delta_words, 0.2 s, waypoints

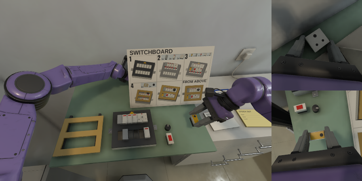R 253 457 239, -50 87 -2, -5 -1 100, 44. L -19 528 574, 43 72 55, 79 0 -62, 63. Base. Camera 553, 0 76 66, 100 0 0

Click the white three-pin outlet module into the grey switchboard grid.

R left 1 near 1 close 10 L left 21 up 26 near 22 tipaway 0 close 10 B500500500
